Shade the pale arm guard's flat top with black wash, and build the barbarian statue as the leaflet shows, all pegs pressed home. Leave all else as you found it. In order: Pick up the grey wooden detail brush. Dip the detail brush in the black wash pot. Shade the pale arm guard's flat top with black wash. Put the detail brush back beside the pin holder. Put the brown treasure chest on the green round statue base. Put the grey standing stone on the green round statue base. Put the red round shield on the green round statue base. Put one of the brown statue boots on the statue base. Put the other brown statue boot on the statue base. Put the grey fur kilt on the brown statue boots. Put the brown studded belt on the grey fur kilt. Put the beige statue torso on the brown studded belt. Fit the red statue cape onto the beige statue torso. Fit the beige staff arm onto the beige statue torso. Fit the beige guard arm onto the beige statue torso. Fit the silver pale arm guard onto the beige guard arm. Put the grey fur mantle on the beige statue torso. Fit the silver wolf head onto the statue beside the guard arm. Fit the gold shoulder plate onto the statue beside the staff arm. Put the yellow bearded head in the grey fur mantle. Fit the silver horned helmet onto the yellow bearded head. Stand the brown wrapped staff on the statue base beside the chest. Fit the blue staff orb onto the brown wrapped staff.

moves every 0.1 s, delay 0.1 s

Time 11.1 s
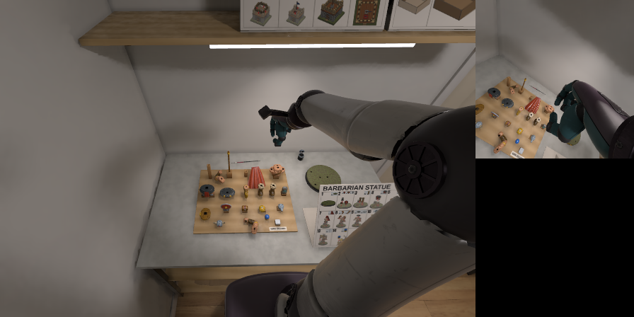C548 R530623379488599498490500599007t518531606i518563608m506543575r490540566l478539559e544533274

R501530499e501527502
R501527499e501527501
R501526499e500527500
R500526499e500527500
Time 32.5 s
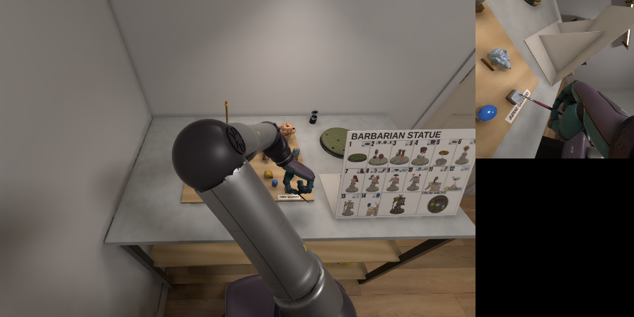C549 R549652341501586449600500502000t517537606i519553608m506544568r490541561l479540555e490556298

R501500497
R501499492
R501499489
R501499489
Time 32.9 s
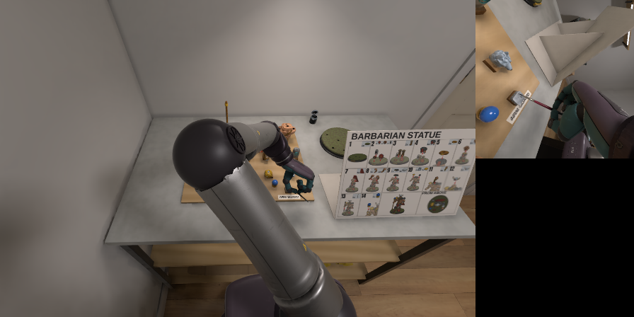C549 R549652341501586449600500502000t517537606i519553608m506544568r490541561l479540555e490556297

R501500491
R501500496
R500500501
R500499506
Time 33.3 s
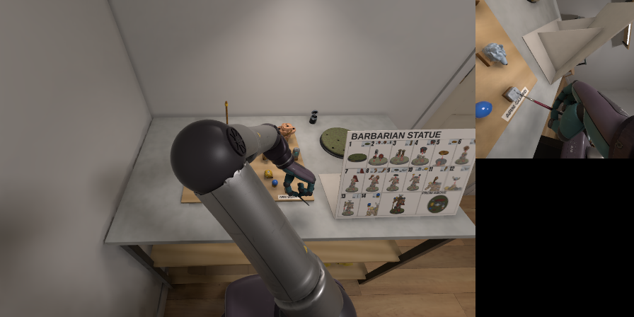C549 R549652338501586449600500502000t517537606i519553608m506544568r490541561l479540555e490555296

R500499509
R501499509
R501500508
R500500505
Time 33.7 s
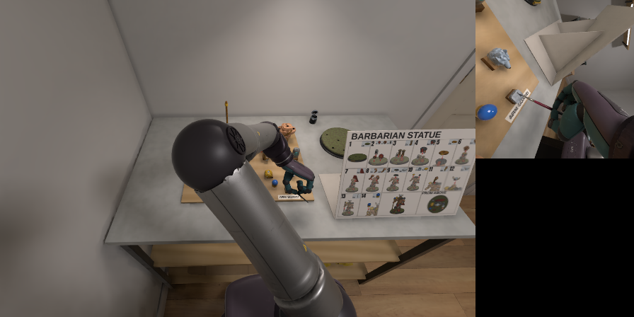C549 R549651342501586449600500502000t517537606i519553608m506544568r490541561l479540555e490556298

hold
R500499498
R500499494
R501499491
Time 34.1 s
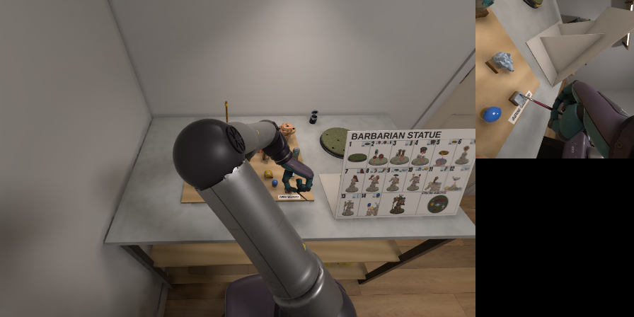C549 R549652342501586449600500502000t517537606i519553608m506544568r490541561l479540555e490556298

R501500489
R501500489
R501500491
R501499495
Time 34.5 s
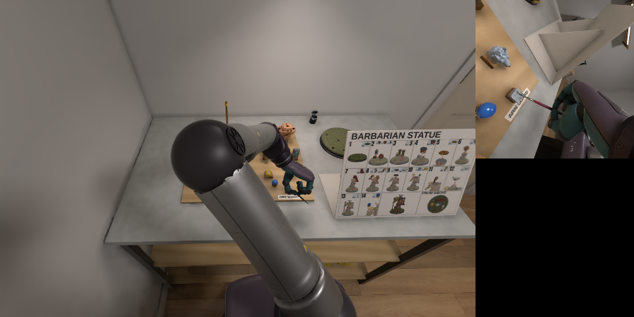C549 R549652339501586449600500502000t517537606i519553608m506544568r490541561l479540555e490555296

R501499501
R500499506
R500500509
R500500509
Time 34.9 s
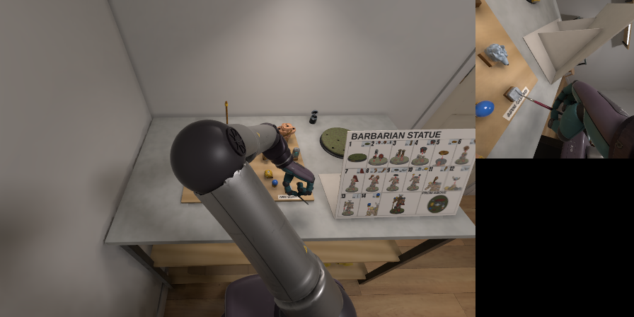C549 R549651340501586449600500502000t517537606i519553608m506544568r490541561l479540555e490556297

R501500508
R501500503
R501500497
R501499492
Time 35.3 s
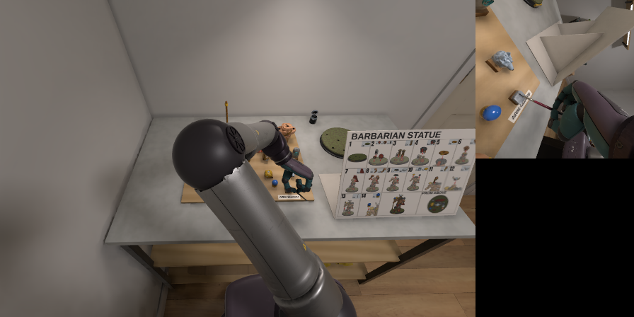C549 R549652342501586449600500501000t517537606i519553608m506544568r490541561l479540555e490556298

R501499489
R501499489
R501500490
R501499493
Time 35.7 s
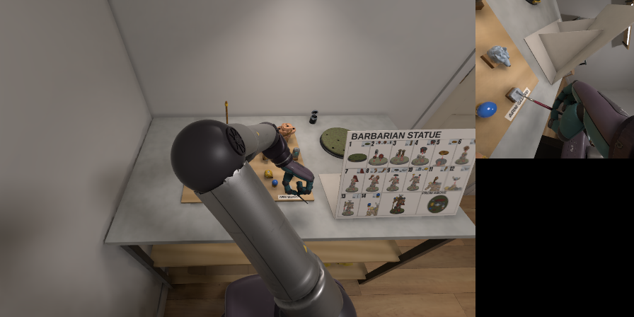C549 R549651339501586449600500502000t517537606i519553608m506544568r490541561l479540555e490555296

R501498496
R501496498
R501494499
R501490499
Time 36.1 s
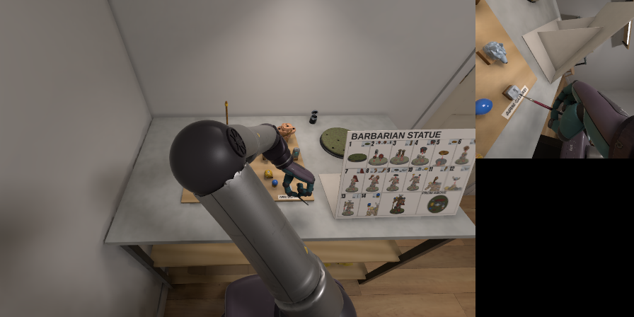C549 R549651338501586449600500502000t517537606i519553608m506544568r490541561l479540555e490554295

R501486499
R501480499
R501475499500499499500
R501465500499495498500
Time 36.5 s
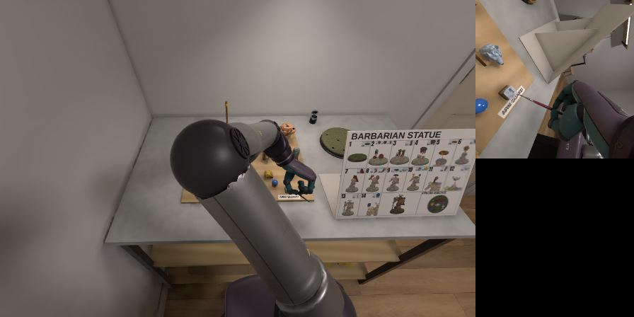C549 R549646338501586449600500502000t517537606i519553608m506544568r490541561l479540555e492551292

R501455502498491498500
R504445508498487497500
R509440515498485496500
R516443527498483495500
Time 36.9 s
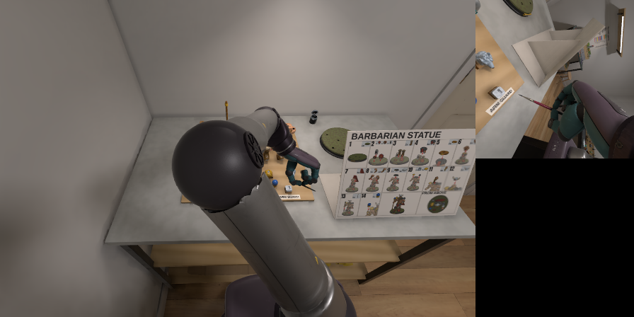C549 R550628340510585448599497515000t517537606i519553608m506544568r490541561l479540555e496545283

R522451538498483495500
R529466548498482495500
R533481555499482495500
R535495558499482494500
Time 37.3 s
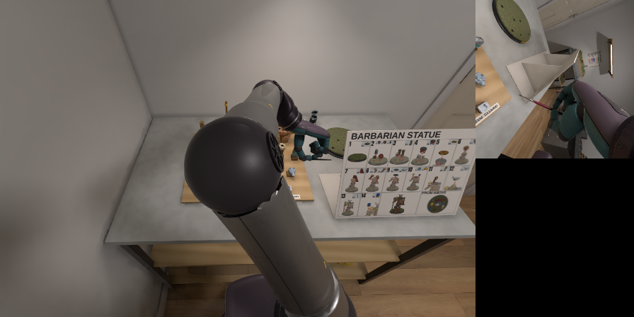C548 R561611361525583450594492534000t517537606i519553608m506544568r490541561l479540555e501541293

R536504559500483495500
R536510559500483495500
R536513559501482495500
R536514559501482495500
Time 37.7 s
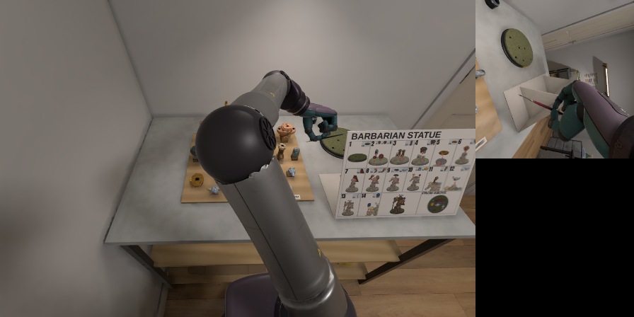C549 R569616373538581455586488550000t517537606i519553608m506544568r490541561l479540555e500552301

R536514559501482495500
R536515559501482495500
R536515558502482495500
R536515558502482495500
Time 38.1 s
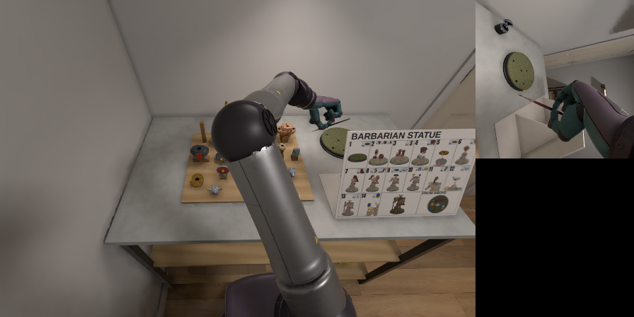C549 R583621395552578465572482568000t517537606i519553608m506544568r490541561l479540555e504559314

R536515558502482495500
R537515558503482495500
R536515558503481495500
R537514558503481496500
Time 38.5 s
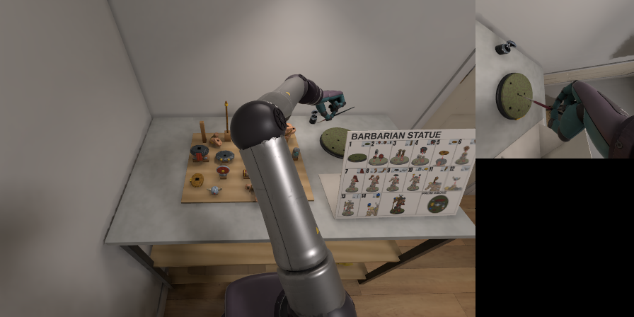C549 R594625413561575476558478579000t517537606i519553608m506544568r490541561l479540555e512568326

R536514558503482496500
R536514557503482496500
R533514552503484496500
R524510536503488497500
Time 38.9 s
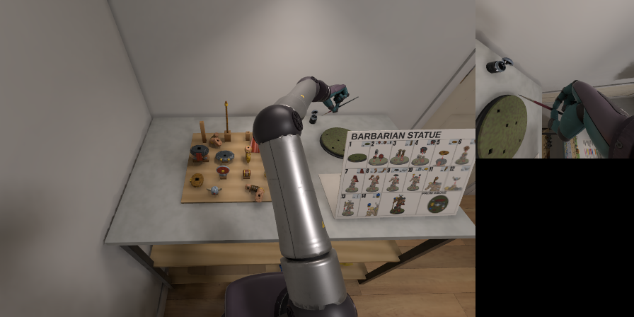C549 R606629433569572491539474588000t517537606i519553608m506544568r490541561l479540555e525578335

hold
hold
hold
hold
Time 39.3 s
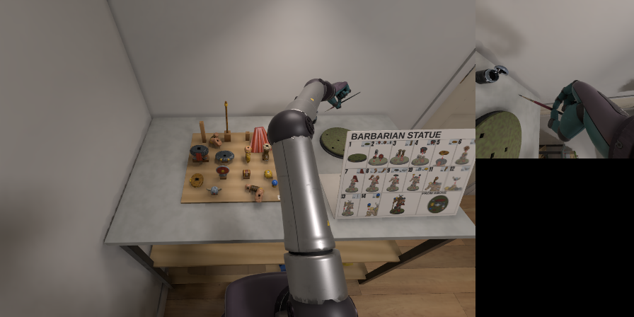C549 R610631440570571498532471590000t517537606i519553608m506544568r490541561l479540555e529581337

hold
R501500499
hold
R501500500
R500500500
hold
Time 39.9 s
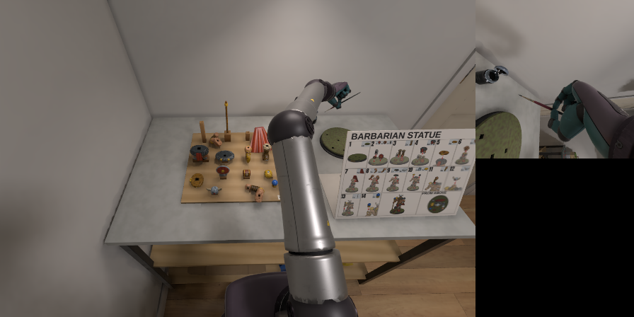C549 R610632440570571498532471590000t517537606i519553608m506544568r490541561l479540555e529581337

hold
hold
R506502508501497500500
R510506516501494499500
R508514518501493499500
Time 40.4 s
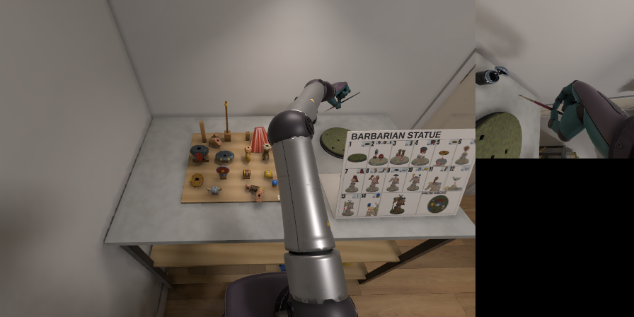C549 R611632442570571499530471591000t517537606i519553608m506544568r490541561l479540555e531583338

R502520515501493498500
R495521510501495499500
R492519507
R493513505
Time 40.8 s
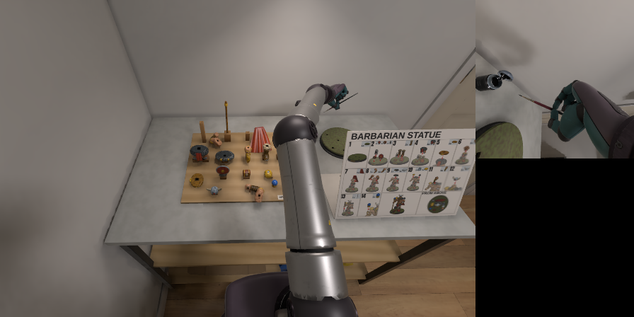C549 R611638447571570505524470592000t517537606i519553608m506544568r490541561l479540555e532588341

R495509503
hold
R499501500
hold
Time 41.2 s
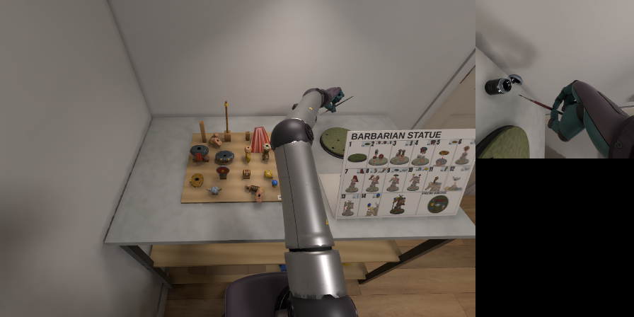C549 R610642449571570505523469592000t517537606i519553608m506544568r490541561l479540555e532590341

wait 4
R500499498
hold
hold
hold
R497503501500500499500
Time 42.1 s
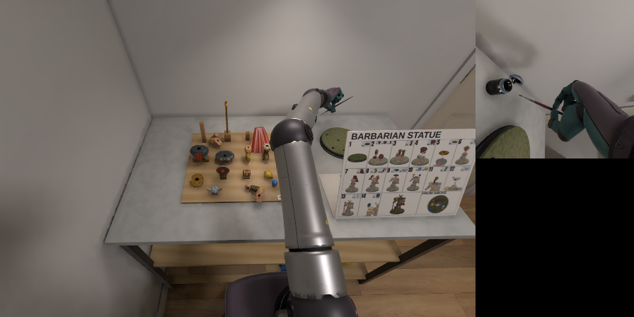C549 R610642449571570505523470592000t517537606i519553608m506544568r490541561l479540555e532590341

R494507503500500498500
R491512505
R491514506
R491515506
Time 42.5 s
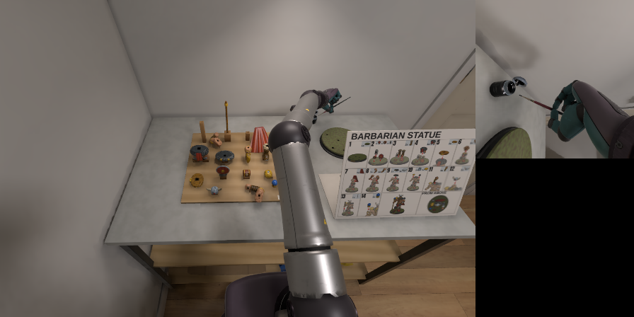C549 R607645450573569505522469592000t517537606i519553608m506544568r490541561l479540555e530594342

R491516506
R492515505
R492514505
R494510504
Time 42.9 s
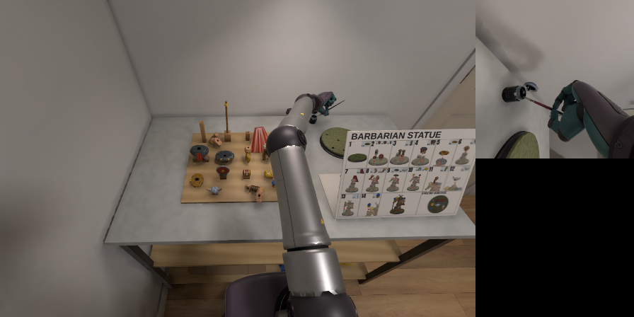C549 R605650452573569505522469592000t517537606i519553608m506544568r490541561l479540555e530598344

R496507502
R498503501
R500500499
R503495497
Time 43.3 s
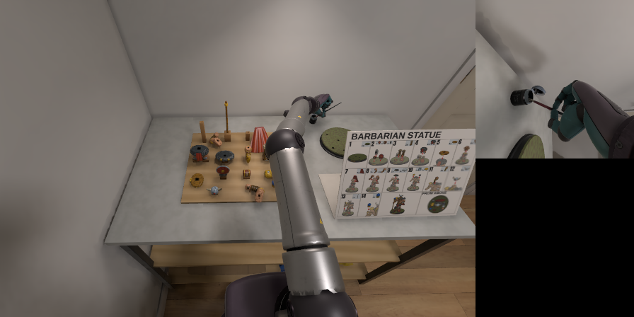C549 R603652453573569505522469592000t517537606i519553608m506544568r490541561l479540555e530600344

R506489494
R510482491
R512476489500501500500
R513473489500502500500
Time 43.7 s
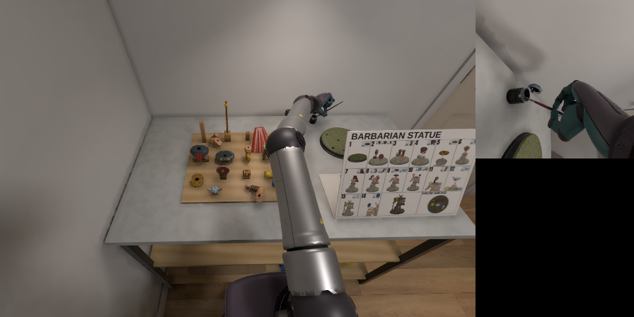C549 R606647451573569505523469592000t517537606i519553608m506544568r490541561l479540555e530596343

R511471488500504501500
R504475483499506501500
R495479476499507502500
R484482466499510502500
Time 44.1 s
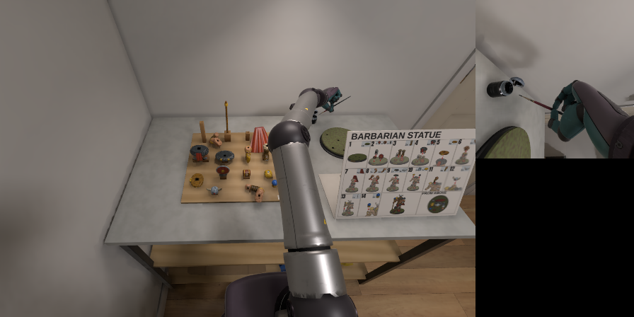C549 R608639446572569501528470591000t517537606i519553608m506544568r490541561l479540555e529589341

R476484456498512503500
R471484447498515503500
R468483442498516504500
R467483439498517504500
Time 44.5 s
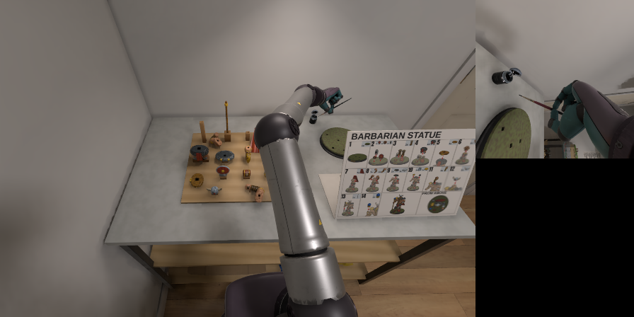C549 R600635433569571491540472587000t517537606i519553608m506544568r490541561l479540555e516578334

R467483438498518505500
R467483438498518505500
R467483438498518505500
R467483438498517505500
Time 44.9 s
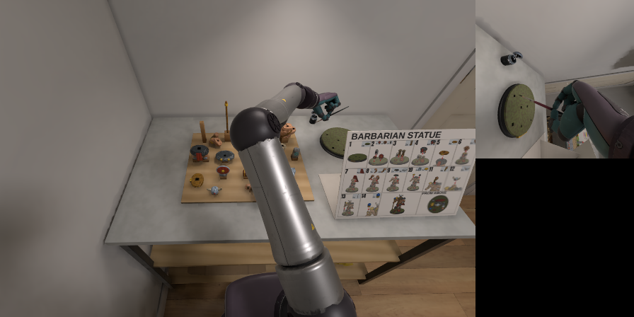C549 R589629412562575477558476578000t517537606i519553608m506544568r490541561l479540555e505568323

R467483438498518505500
R467483438498518505500
R467483438498518505500
R468483438499517505500
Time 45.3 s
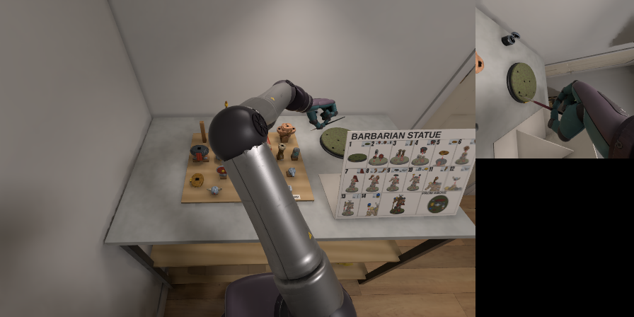C549 R576623389551578463575481564000t517537606i519553608m506544568r490541561l479540555e498559310

R468483438499517505500
R468483438499518505500
R468483438499518505500
R468483438500518505500
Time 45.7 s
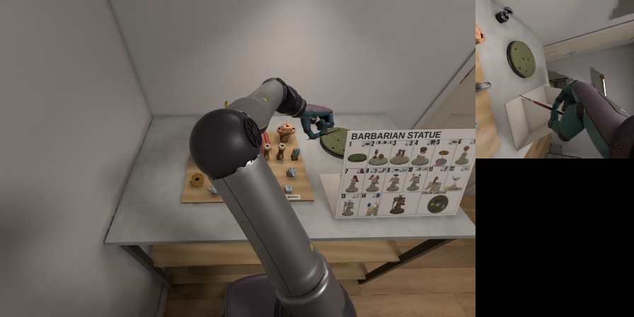C549 R566618371540580456585485550000t517537606i519553608m506544568r490541561l479540555e495551296

R468484438500517505500
R468491438500517505500
R470502440500518505500
R476523450500518505500
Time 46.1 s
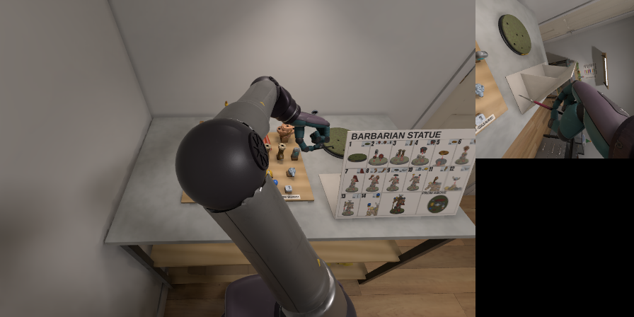C549 R554614350526583450594490533000t517537606i519553608m506544568r490541561l479540555e496545281

R483543463501518504500
R491559479501517504500
R497565490501517504500
R501559496501515504500
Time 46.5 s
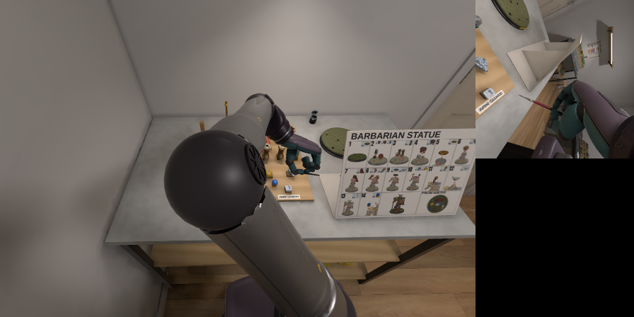C548 R550625345512584447599494513000t517537606i519553608m506544568r490541561l479540555e494545290

R503549498502512503500
R502535499502507502500
R502524499
R501515499
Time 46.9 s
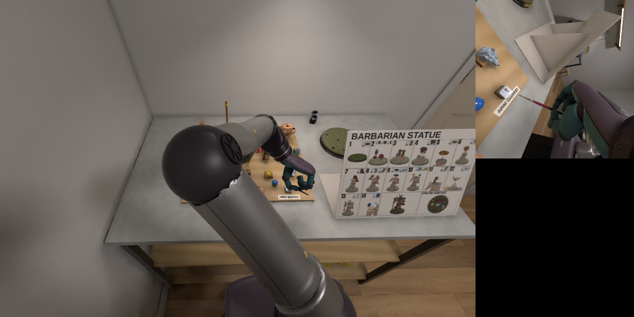C549 R548646338503585447600497500000t517537606i519553608m506544568r490541561l479540555e488555293

R501510499
hold
hold
hold
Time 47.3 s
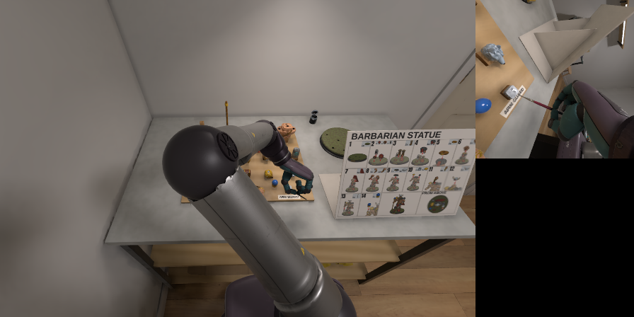C549 R548648338502585448600497500000t517537606i519553608m506544568r490541561l479540555e488556295

hold
R502501501
R503503503
R504505504
R504505503
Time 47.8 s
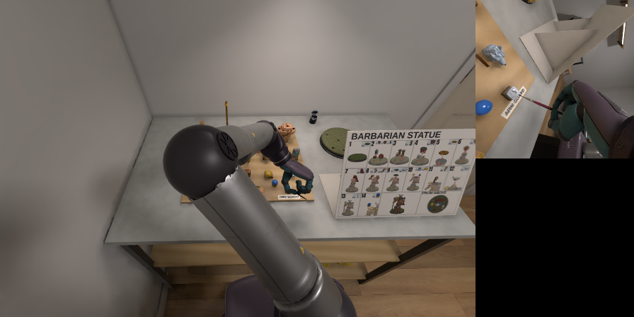C549 R548650340502585448600497500000t517537606i519553608m506544568r490541561l479540555e487557296

R502505502
R501504500
R501503500
Rt501502499
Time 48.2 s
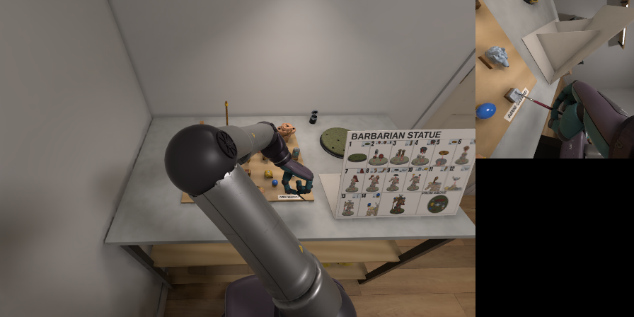C549 R548651340502585448600497500000t517537606i519553608m506544568r490541561l479540555e487558297

hold
hold
R502500494
R504500490
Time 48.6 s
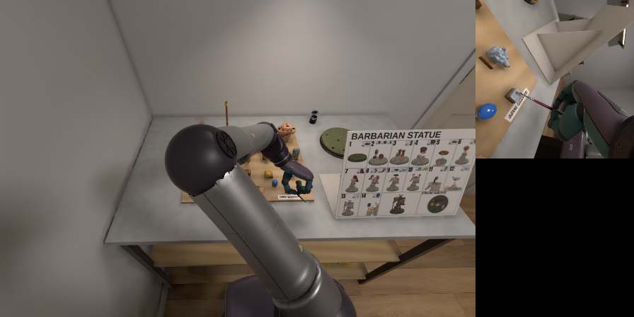C549 R549651339502585448600497500000t518537606i519553608m506544568r490541561l479540555e487558297

R504500492
R502499499
R501499506
R500500509
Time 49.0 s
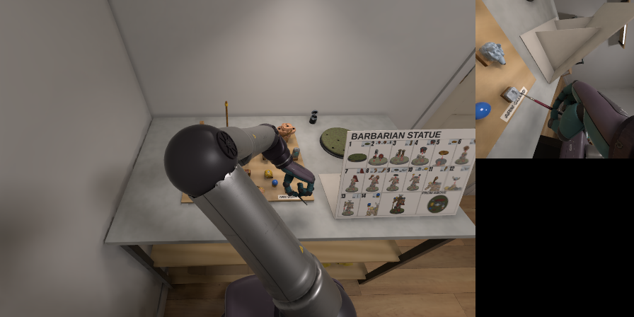C549 R549651339502585448600497500000t518537606i519553608m506544568r490541561l479540555e487557297

R501500509
R501500508
R501499502
R500499497
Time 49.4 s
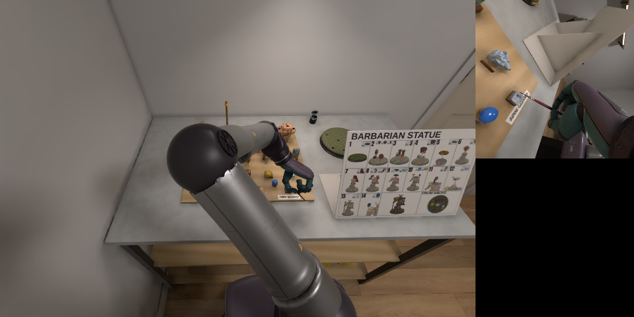C549 R549651342502585448600497500000t518537606i519553608m506544568r490541561l479540555e487559299

R500499492
R501500489
R501500489
R501500490
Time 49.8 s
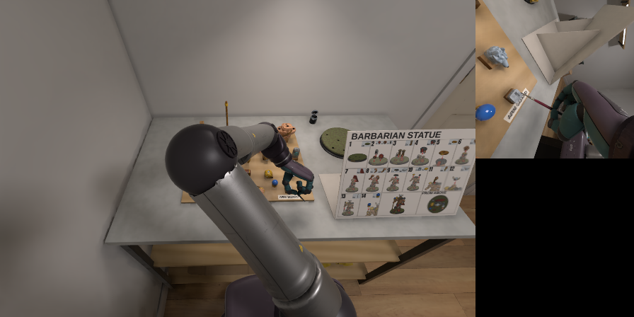C549 R549651339502585448600497500000t518537606i519553608m506544568r490541561l479540555e487558297

R501499496
R501499501
R501499507
R500500509
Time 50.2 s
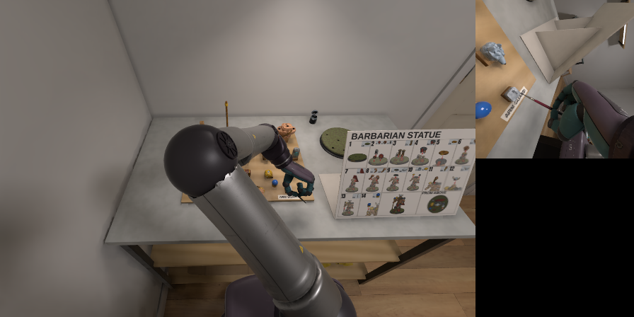C549 R549651339502585448600497500000t518537606i519553608m506544568r490541561l479540555e487557297

R500500509
R500500508
hold
R500500502
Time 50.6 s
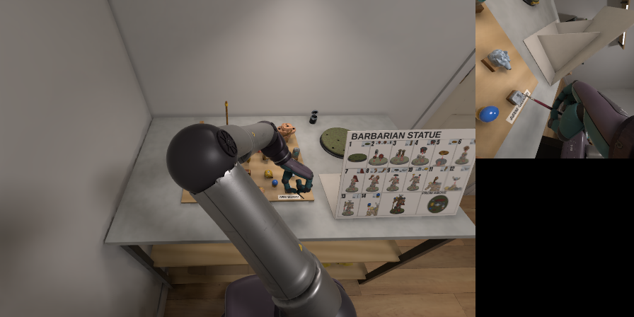C549 R549651342502585448600497500000t518537606i519553608m506544568r490541561l479540555e487559299

R500499498
R500499494
R501499491
R501500489
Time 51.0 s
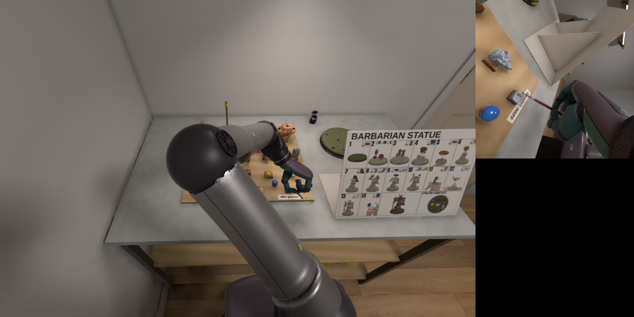C549 R548651340502585448600497500000t518537606i519553608m506544568r490541561l479540555e487558298

R501500489
R501500490
R501499496
R501499501i501497498
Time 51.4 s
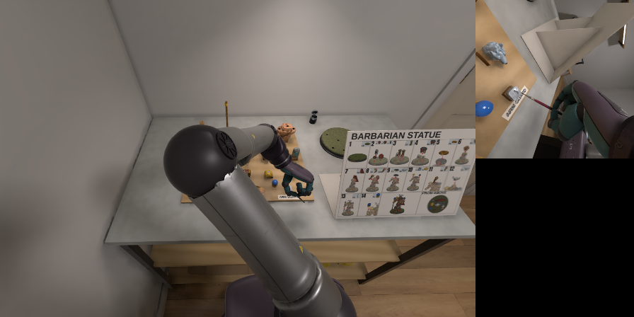C549 R549651338502585448600497500000t518537606i519553608m506544568r490541561l479540555e487557296

R500499507
R500500509
R500500509
R501500507
